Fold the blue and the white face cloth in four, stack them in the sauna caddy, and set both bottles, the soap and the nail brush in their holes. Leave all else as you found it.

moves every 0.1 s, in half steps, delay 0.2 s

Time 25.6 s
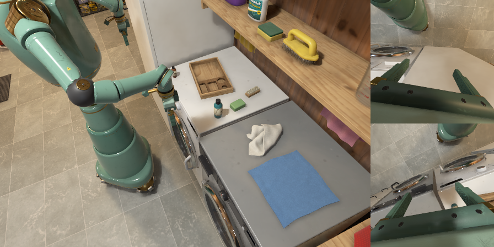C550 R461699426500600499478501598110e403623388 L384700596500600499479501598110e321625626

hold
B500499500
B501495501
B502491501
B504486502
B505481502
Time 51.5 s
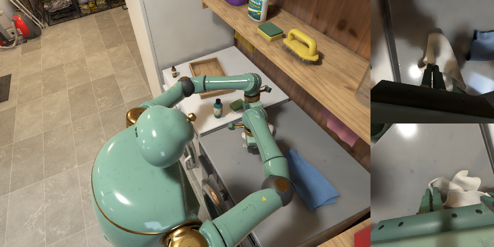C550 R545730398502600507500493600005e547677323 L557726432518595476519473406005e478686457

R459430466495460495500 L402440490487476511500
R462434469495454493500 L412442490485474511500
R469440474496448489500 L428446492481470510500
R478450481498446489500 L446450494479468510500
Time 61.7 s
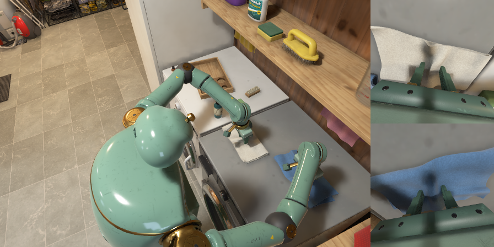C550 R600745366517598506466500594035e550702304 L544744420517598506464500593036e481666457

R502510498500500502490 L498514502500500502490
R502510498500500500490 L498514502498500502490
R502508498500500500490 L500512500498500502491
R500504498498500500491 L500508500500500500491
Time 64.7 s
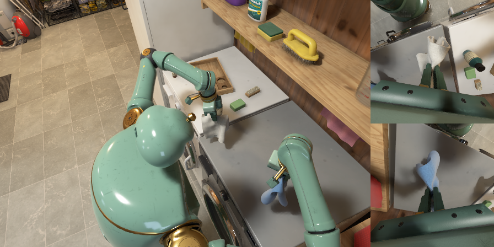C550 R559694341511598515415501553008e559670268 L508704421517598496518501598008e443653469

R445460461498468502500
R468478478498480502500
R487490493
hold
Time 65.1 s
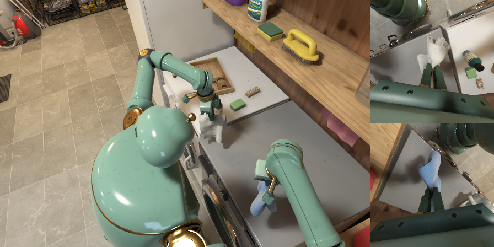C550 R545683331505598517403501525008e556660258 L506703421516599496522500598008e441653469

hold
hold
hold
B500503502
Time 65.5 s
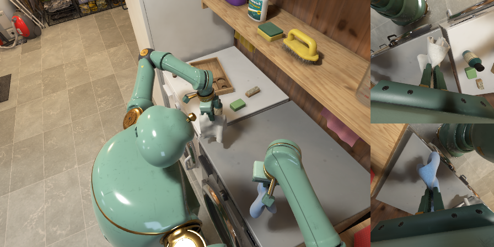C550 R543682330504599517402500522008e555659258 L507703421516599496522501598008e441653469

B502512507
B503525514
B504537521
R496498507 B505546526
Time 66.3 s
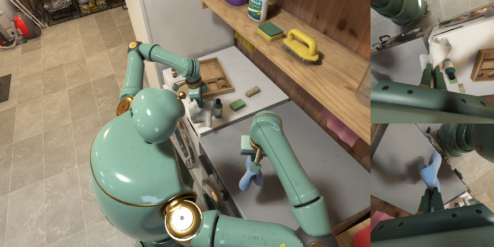C550 R537682357503599517401500514008e555659286 L493703445517599497514500599008e425653488

B506553530
B505544526
B504534520
B503523513
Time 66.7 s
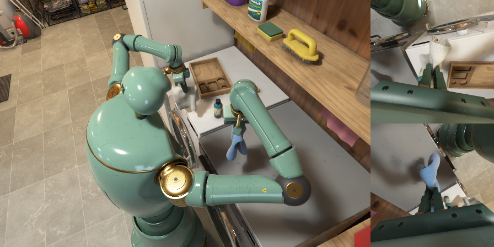C550 R527682389501599517400500505008e551659320 L475703473517599498505501600008e403653508

B502512506
B502510505
B506518510
L496500503500498500500 B511531517
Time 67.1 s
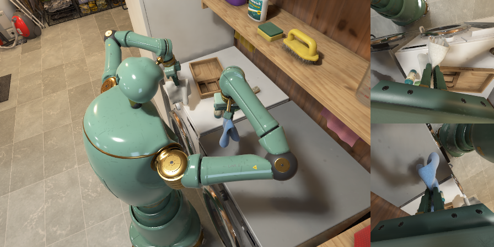C550 R521682403501599517400501501007e549659335 L466703484517599499501501600008e393653517

B514542524
B517552530
L498498499 B519558533
B519560534
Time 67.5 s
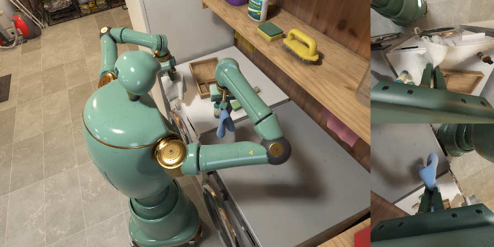C550 R517682419499599517400500496007e547659352 L458703497517599500496500600008e383653527

B519559533
B518556531
B516548527
B512537521
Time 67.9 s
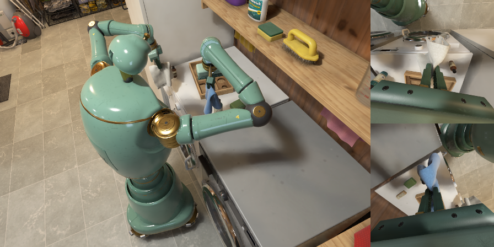C550 R505682453498599517401500486007e542659389 L439703525517599502486501599008e361653547

B508524514
B504511507
hold
hold
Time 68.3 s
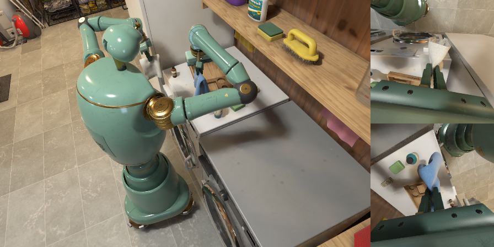C550 R495682474497599516402500480007e536659412 L425703542517599503480501598008e346653559

hold
hold
hold
hold
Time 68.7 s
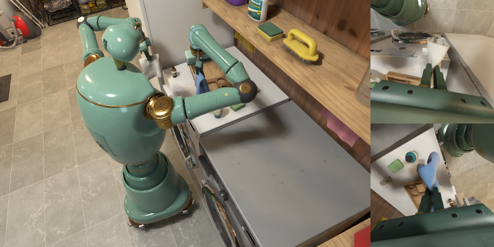C550 R495682475497599517402500480007e536659414 L424703542516599503480500598008e345653560

hold
hold
hold
hold
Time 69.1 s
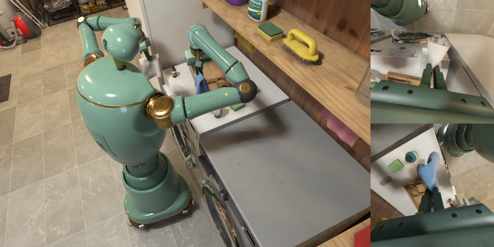C550 R495682475497599517402500480007e536659414 L424703542516599503480500598008e345653560

hold
hold
hold
hold
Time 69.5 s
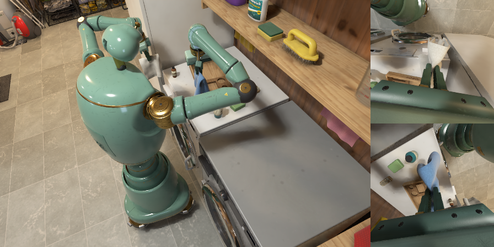C550 R495682475497599517402500480007e536659414 L424703542516599503480500598008e345653560

hold
hold
hold
hold
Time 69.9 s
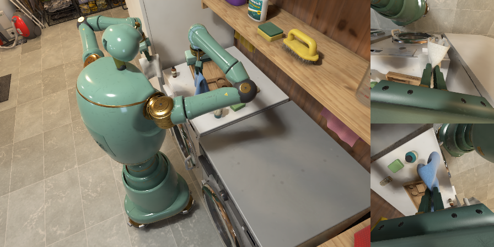C550 R495682475497599517402500480007e536659414 L424703542516599503480500598008e345653560

hold
hold
hold
hold
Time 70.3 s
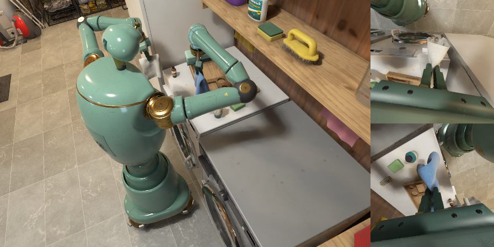C550 R495682475497599517402500480007e536659414 L424703542516599503480500598008e345653560

hold
hold
hold
hold
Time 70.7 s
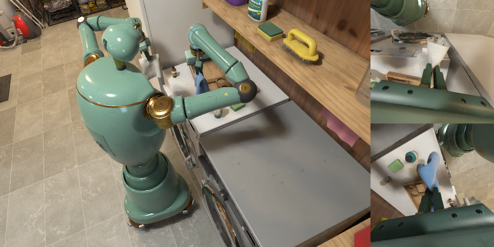C550 R495682475497599517402500480007e536659414 L424703542516599503480500598008e345653560

hold
hold
hold
hold
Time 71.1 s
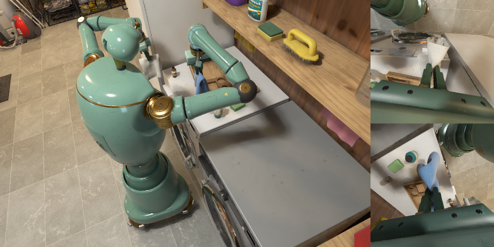C550 R495682475497599517402500480007e536659414 L424703542516599503480500598008e345653560

hold
hold
R510510530503498492500
R524520564504498485500
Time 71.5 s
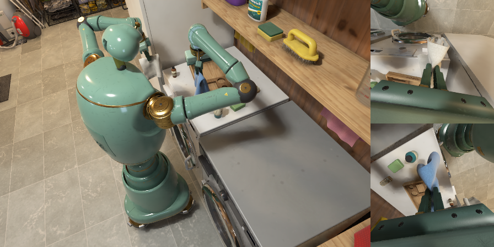C550 R495682475497599517402500480007e536659414 L424703542516599503480500598008e345653560

R534530594505498476500 L499500502501500498500
R541532609507500470500e482514580
R543534615509500469500 L496498499
R546534618510500467500 L497496498500498500500
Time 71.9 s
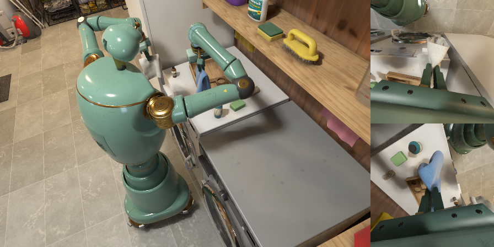C550 R500685486505598518403509479007e535661422 L424703543517599503480500598008e345653560

R546534618510500467500 L498498499
R543534618511498466500e458556586
R543534618511498466500e449566584
R545532617510500467500e441566581 L498498499
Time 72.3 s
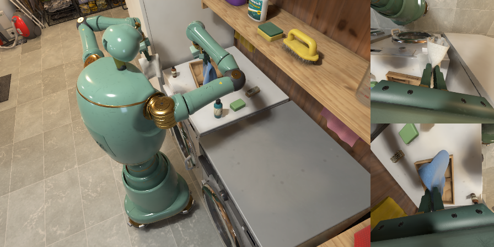C550 R509693510525594522407530480007e529666440 L424703543517598504479500598008e345653560

R545532617510500467500
R545532617509500464500
R545532617509500464500
R539532610511498466500
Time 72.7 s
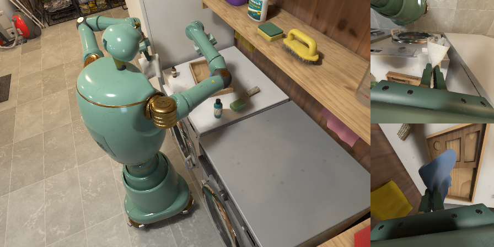C550 R518700534544586526415550482007e517678457 L424703543517598504479500598008e345653560

R522544587511496473500
R499556554507496480500
R473564522504498491500
R454562501502500501500
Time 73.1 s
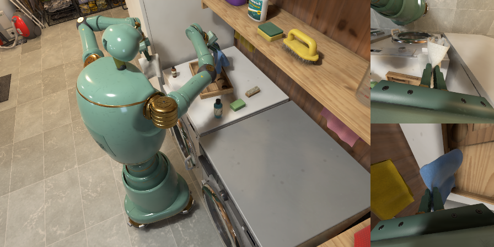C550 R526708556561574530427567484007e502681469 L424703543517598504479500598008e345653560

R444556490500500510500e493528500
R441552485498500513500
R442548486496500515500
R444544488496500515500
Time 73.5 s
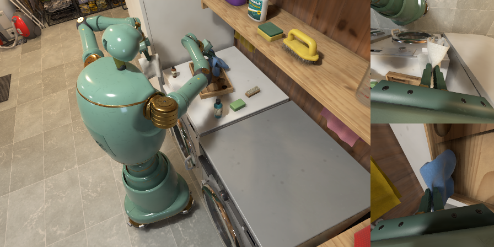C550 R518721558561573531428567485007e498687471 L424703543517598503479500598008e345653559

R447542487498500513500
R447542487498500513500
R451540488498500513500
R453536489496500512511
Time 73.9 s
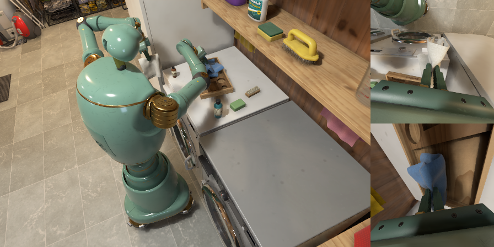C550 R507731556554579530422560483007e496693470 L424703543517598503479500598008e345653560

R468520493
R484502495499500504525
R492494497
R492488497 L502494501502500501500
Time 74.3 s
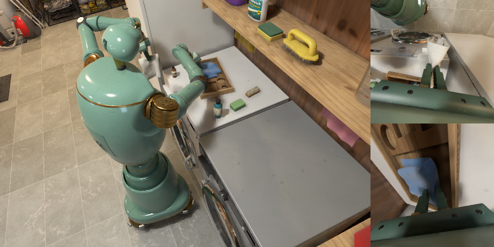C550 R498738554548583528418554482018e494697470 L424703543517598503479500598008e345653560

R484464495498500506500 L510464503510500503500
R478438489497502510500 L524432508519500505500
R487426465495502516500e528474493 L551410516531498506500
R501428436493502520500 L576410525537498508500
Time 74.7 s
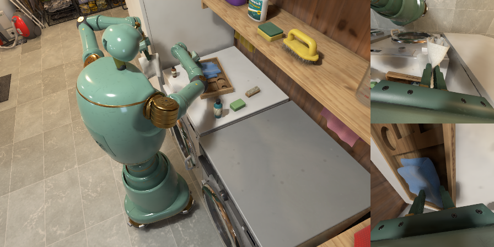C550 R495735553546584528416552482036e494696470 L425700543516599506480497598008e346651560

R527442405489502522500 L602434535541500509500
R541460386487502520500 L617464541540500507500
R550468377485502519500e604460419 L625488547538500506500
R550470375485502519503e604442409 L627498548538502506500
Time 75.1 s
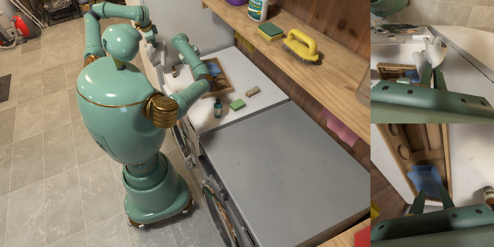C550 R495721541535591524410540481036e503693466 L439683548511595529480474594008e365634557

R548468373485504519500e589444402 L623508546536502505500
R548470373484504521500e575456398 L623518546532502504500
R550468375484502521500e561458396 L619534545529502502500
R548470373484502521500e552462389 L613548546526502502500
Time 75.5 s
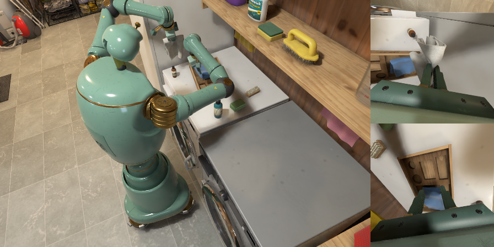C550 R505714516523596516406526479039e524685447 L465682558505585552482450585008e393631552

R548466373485502519500e541456383 L610558543523502503500
R546468377485504519500e532452379 L604566539519502502500
R542472391487502518500 L588576526516502502500
R532476414489502514500 L569580512513502500500
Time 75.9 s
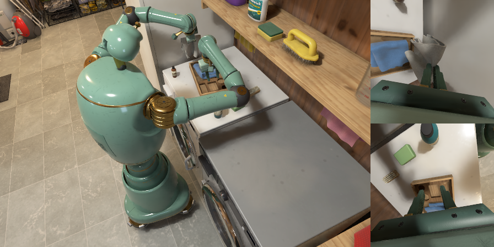C550 R515708491510599507403512479039e535677424 L489691567502576565484436575008e417642545

R519486449493502510500 L542578487
R506494479 L521572463500502497500
L511566448492502497500
L510560440488502496500
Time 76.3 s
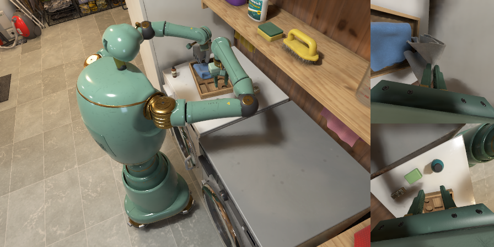C550 R522703473501600501402501480039e537671406 L504706569502571571485430570008e432657537

L512554438485500496500
L510548440485500496500
L511546443485500496500
L510544444485500496500e512516484
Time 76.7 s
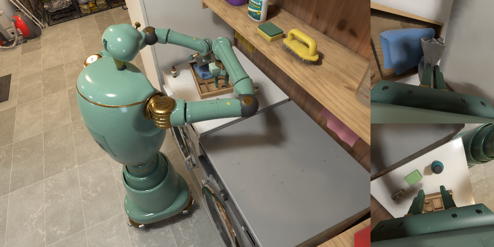C550 R522703473500600500402500480039e537671406 L507719557504576565484436575008e435663534

L510542447487500498500
L509536452488502499511
L507522465491502498500
L502504484496500499525
